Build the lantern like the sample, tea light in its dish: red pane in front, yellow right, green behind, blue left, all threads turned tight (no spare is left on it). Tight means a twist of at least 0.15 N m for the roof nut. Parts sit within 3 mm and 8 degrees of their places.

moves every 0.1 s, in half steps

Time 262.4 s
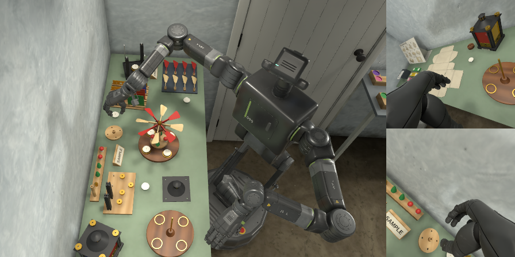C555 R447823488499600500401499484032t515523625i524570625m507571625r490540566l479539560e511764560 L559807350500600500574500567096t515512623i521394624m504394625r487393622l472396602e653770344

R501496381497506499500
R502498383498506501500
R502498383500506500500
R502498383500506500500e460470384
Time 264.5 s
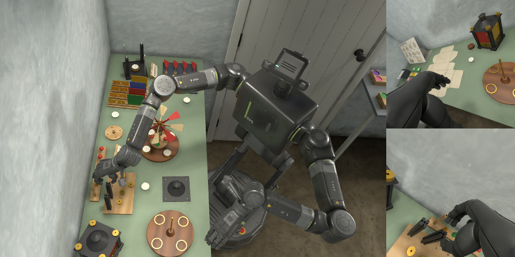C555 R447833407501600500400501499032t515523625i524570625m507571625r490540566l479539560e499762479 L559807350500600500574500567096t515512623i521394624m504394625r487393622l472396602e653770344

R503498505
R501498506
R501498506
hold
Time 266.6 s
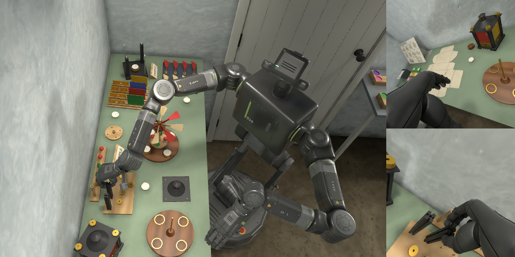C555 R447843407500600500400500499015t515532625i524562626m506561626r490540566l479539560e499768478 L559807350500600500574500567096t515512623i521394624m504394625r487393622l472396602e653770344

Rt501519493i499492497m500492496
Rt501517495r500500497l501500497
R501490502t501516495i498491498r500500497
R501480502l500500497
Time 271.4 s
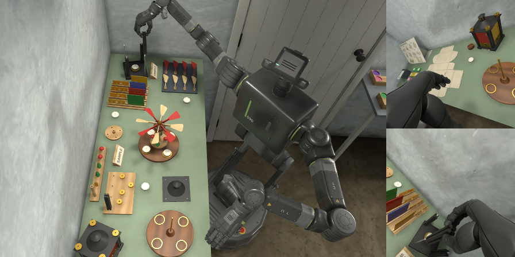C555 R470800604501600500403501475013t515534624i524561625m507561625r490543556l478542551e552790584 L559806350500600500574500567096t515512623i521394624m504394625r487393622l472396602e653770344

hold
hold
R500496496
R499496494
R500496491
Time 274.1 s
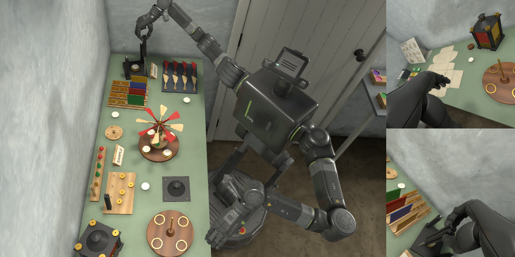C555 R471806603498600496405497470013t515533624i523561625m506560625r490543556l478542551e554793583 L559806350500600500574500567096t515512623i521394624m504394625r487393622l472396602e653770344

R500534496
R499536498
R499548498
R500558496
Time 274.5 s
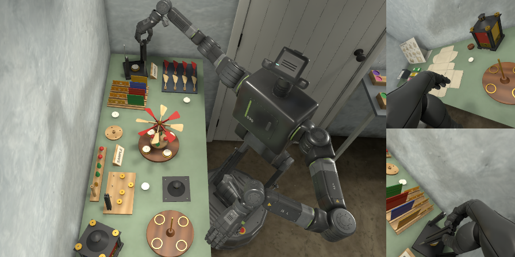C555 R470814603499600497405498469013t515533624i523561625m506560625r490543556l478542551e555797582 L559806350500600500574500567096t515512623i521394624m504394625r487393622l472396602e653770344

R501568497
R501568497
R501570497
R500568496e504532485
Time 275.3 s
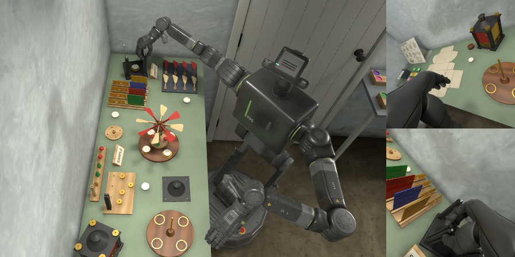C555 R471839603499600497405498469013t515533624i523561625m506560625r490543556l478542551e559807578 L559806350500600500574500567096t515512623i521394624m504394625r487393622l472396602e653770344

R501510497t500504499i500498499m500498499
R499508498t500499500i500501500m500501500
Rt500499500m500501500
Rt500498500i500502500m500502500
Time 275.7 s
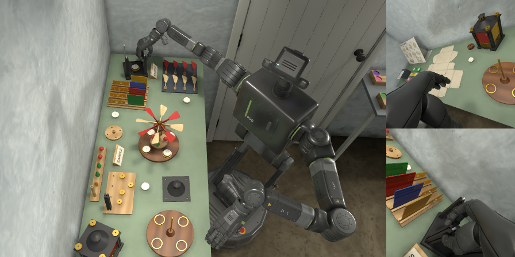C555 R471842603499600497405498469016t515531625i524562625m506562625r490543556l478542551e559808578 L559806350500600500574500567096t515512623i521394624m504394625r487393622l472396602e653770344

Rt500498500i500502500m500502500
Rt500494500i500506500m500505500r500499501l500499501
Rm500505500r500499502l500500503
Ri500503500r500498506l500499504
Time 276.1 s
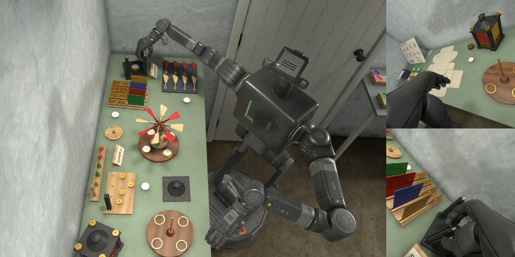C555 R471842603499600497405498470026t515526625i524567625m506566625r490542557l478541552e559808578 L559806350500600500574500567096t515512623i521394624m504394625r487393622l472396602e653770344

Rt500499500r500499504l501497504
R500486496r500497504l501498505
R500466496r500498503
R501442497t500498500i500502500m500502500r500499503
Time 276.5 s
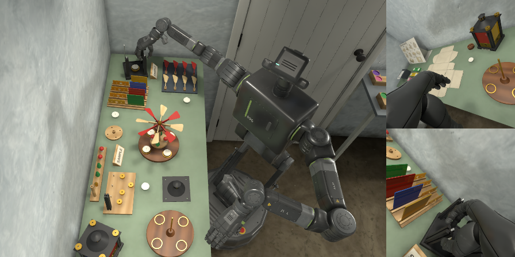C555 R471839603499600497405498470028t515525625i524568625m506568625r490539562l478539558e559807578 L559806350500600500574500567096t515512623i521394624m504394625r487393622l472396602e653770344

R501422497l501500502
R498404496m500502500r500501502
R499392494e479460515
R497386486
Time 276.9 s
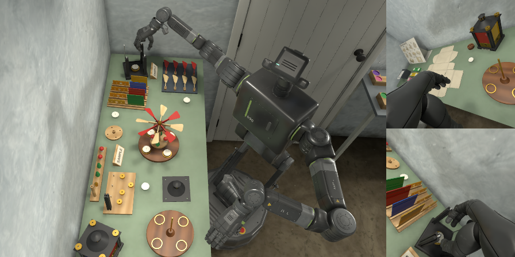C555 R471821603499600497405498470032t515523625i524570625m506570625r490540565l479539560e557800581 L559806350500600500574500567096t515512623i521394624m504394625r487393622l472396602e653770344

R497386472r500501501
R495398449
R492418421502502499500
R488444401502504499500
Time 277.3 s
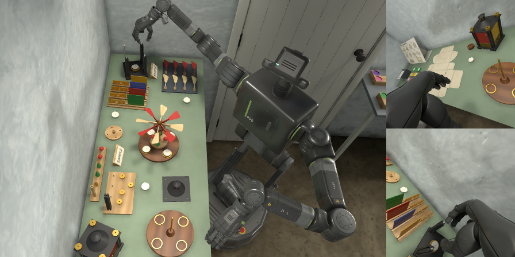C555 R470803596498600497405498470032t515523625i524570625m506570625r490540566l479539560e554794583 L559806350500600500574500567096t515512623i521394624m504394625r487393622l472396602e653770344

R487470388499506498500e490508494
R487492384499506498500e492514493
R487506384500506500500e495514494
R487514384500504500500e493508495
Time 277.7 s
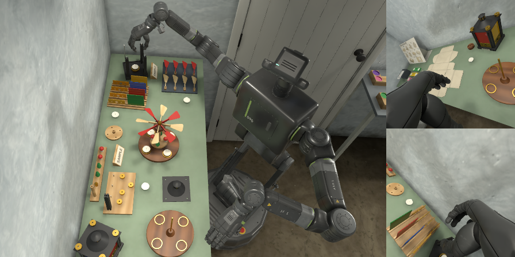C555 R467799572499600498403499474032t515523625i524570625m506570625r490540566l479539560e552795582 L559807350500600500574500567096t515512623i521394624m504394625r487393622l472396602e653770344

R488514381500504500500e488504495
R486514382500504500500e480492496
R486514382500504500500e473488496
R487514384498504501500e468482494
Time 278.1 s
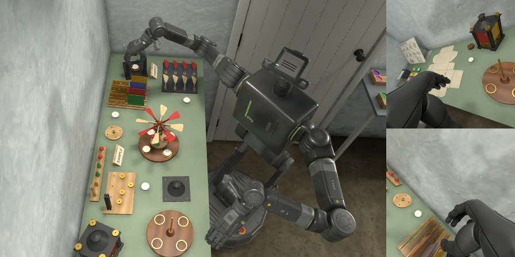C555 R464802548499600499403499477032t515523625i524570625m506570625r490540566l479539560e549794581 L559806350500600500574500567096t515512623i521394624m504394625r487393622l472396602e653770344

R487514384498506501500e460478491
R489514385e452468488
R488514386500504500500e446460487
R488514383500504500500e440450483
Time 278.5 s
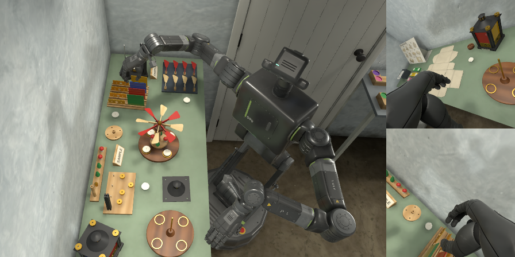C555 R462805525499600499402499480032t515523625i524570625m506570625r490540566l479539560e539788579 L559806350500600500574500567096t515512623i521394624m504394625r487393622l472396602e653770344

R487514384500506500500e431442474
R488514381500506500500
R488512386500506500500
R489514385
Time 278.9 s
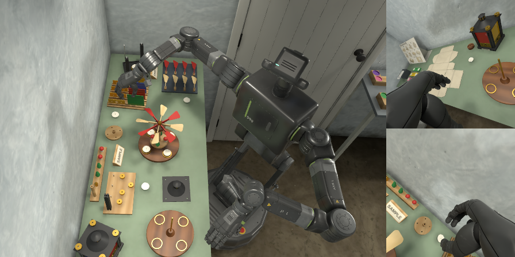C555 R459809502500600499401500484032t515523625i524570625m506570625r490540566l479539560e524774572 L559806350500600500574500567096t515512623i521394624m504394625r487393622l472396602e653770344

R488514387498504501500
R489514385498506501500
R488514383500506500500
R488512383500504500500
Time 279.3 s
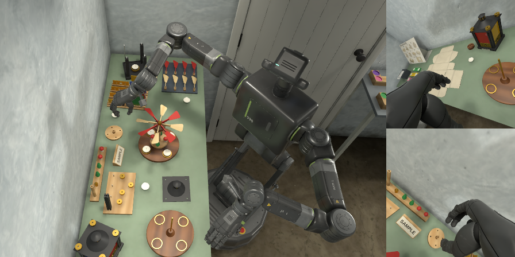C555 R457812482500600499401499487032t515523625i524570625m506570625r490540566l479539560e509759556 L559806350500600500574500567096t515512623i521394624m504394625r487393622l472396602e653770344

R488512383500504500500
R490512386498506501500
R489514385
R490514386500504500500
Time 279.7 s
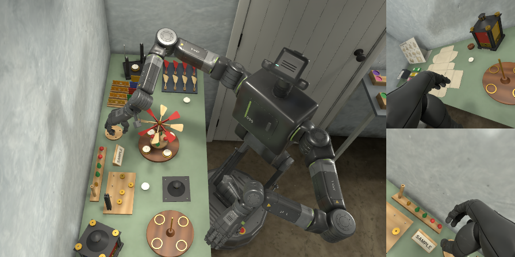C555 R453815455500600499400500490032t515523625i524570625m506570625r490540566l479539560e499751534 L559807350500600500574500567096t515512623i521394624m504394625r487393622l472396602e653770344

R490512386500504500500
R490512386500506500500e484494378
R490514386e492500377
R488512387501504502500e501508377
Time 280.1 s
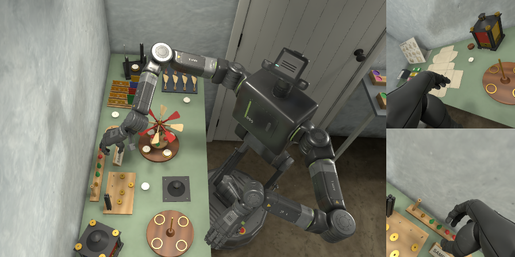C555 R451819432501600500400501494032t515523625i524570625m506570625r490540566l479539560e495750508 L559807350500600500574500567096t515512623i521394624m504394625r487393622l472396602e653770344

R488512387499504503500e507520376
R489518389498506501500e517526373
R489522389498506501500
R488528396500506500500
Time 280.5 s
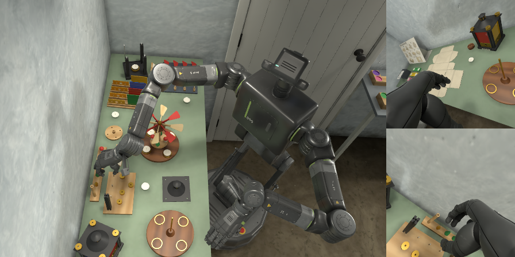C555 R448823408501600500400501497032t515523625i524570625m506570625r490540566l479539560e499755483 L559807350500600500574500567096t515512623i521394624m504394625r487393622l472396602e653770344

R490536409
R493540436
R496540464499500503500
R496528488
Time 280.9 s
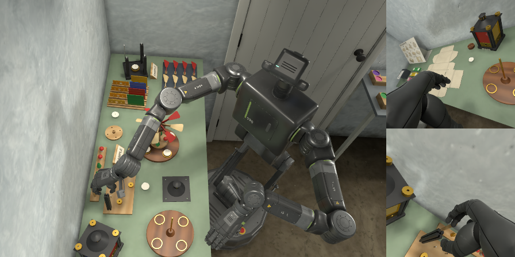C555 R447831394501600500400501499032t515523625i524570625m506570625r490540566l479539560e506766464 L559807349500600500574500567096t515512623i521394624m504394625r487393622l472396602e653770344

R497514499
R499502503
hold
hold
hold
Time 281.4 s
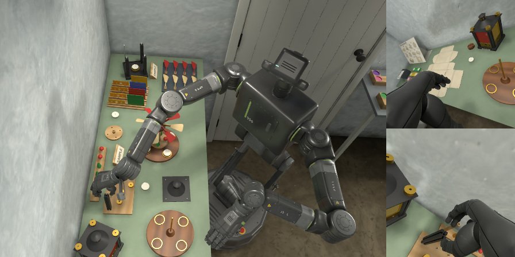C555 R447833393500600500400500499032t515523625i524570625m506570625r490540566l479539560e507768463 L559807350500600500574500567096t515512623i521394624m504394625r487393622l472396602e653770344

hold
R500496509
hold
R500498509
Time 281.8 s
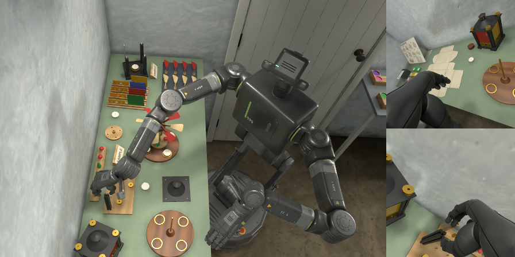C555 R447833394500600500400500499032t515523625i524570625m506570625r490540566l479539560e506767464 L559807350500600500574500567096t515512623i521394624m504394625r487393622l472396602e653770344

hold
hold
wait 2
Re500512500
Re498524505
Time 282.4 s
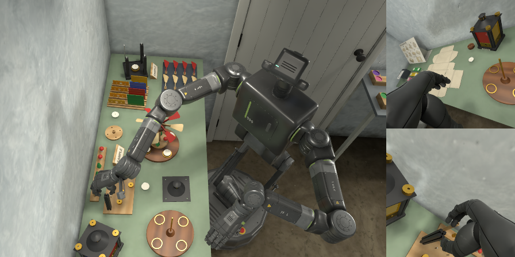C555 R447833394500600500400500499032t515523625i524570625m506570625r490540566l479539560e506768465 L559807350500600500574500567096t515512623i521394624m504394625r487393622l472396602e653770344

Re497532504
Re499532503
Re500530500
Re502530504
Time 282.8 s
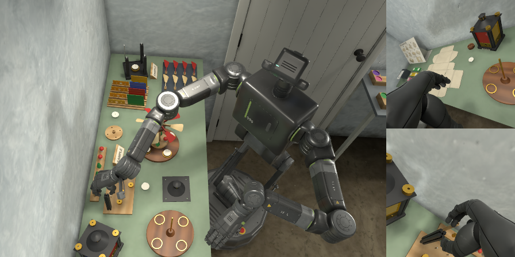C555 R447833394500600500400500499032t515523625i524570625m506570625r490540566l479539560e506774466 L559807350500600500574500567096t515512623i521394624m504394625r487393622l472396602e653770344

Re504532498
Re505532497
hold
Re504516496
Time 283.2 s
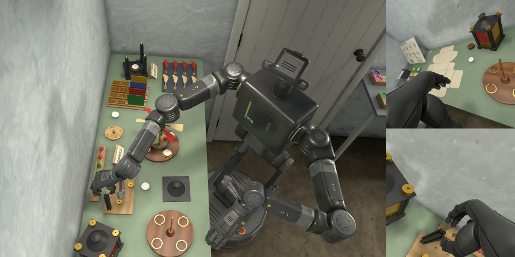C555 R447833394501600500400501499032t515523625i524570625m506570625r490540566l479539560e506779466 L559807350500600500574500567096t515512623i521394624m504394625r487393622l472396602e653770344

hold
hold
hold
R501510502
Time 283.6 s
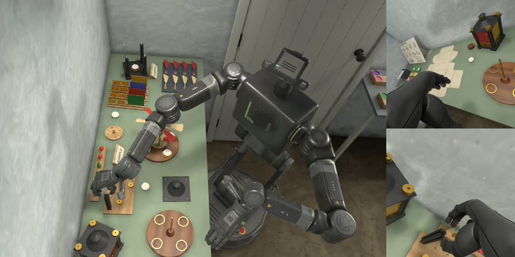C555 R447833394500600500400500499032t515523625i524570625m506570625r490540566l479539560e506780466 L559807350500600500574500567096t515512623i521394624m504394625r487393622l472396602e653770344

R503524501
R503532501
R501530502t500504500i500498500m500497500
R500528504t500506500i500496500m500495500
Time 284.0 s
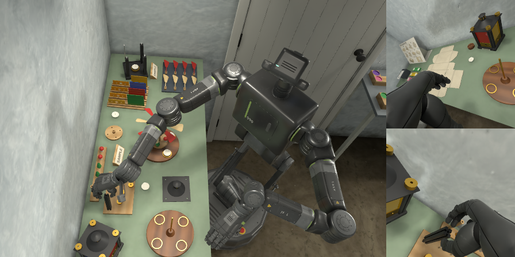C555 R447840394500600500400500499029t515525625i524569625m506569625r490540566l479539560e508783465 L559807350500600500574500567096t515512623i521394624m504394625r487393622l472396602e653770344

R502524504i500496500m500495500
R502514504t500506500i500496500m500495500
Rt500505500i500496500m500495500
R501498502t500505500i500496500m500495500
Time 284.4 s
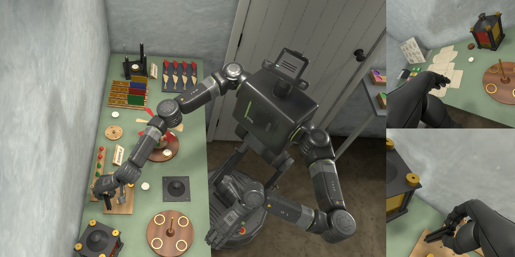C555 R447842394500600500400500499017t515531625i524564625m506563626r490540566l479539560e508785465 L559807350500600500574500567096t515512623i521394624m504394625r487393622l472396602e653770344

Rt500505500i500496500m500495500
Rt500500499i500496500m500500499
Rt500505499i500499500m500498499
Rt501512497i499497499m500495498r500500498l500500498
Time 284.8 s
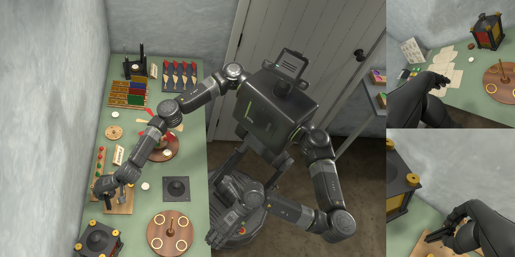C555 R447842393500600500400500499016t515531625i524562626m506562625r490540566l479539560e509785464 L559807350500600500574500567096t515512623i521394624m504394625r487393622l472396602e653770344

Rt502518495i499495498m500491497r500500497l500500497
Rt502519493i499492497m499490496
R500492504i499491497m499489496r500500497l501500497
R500480504t502518494r500500497
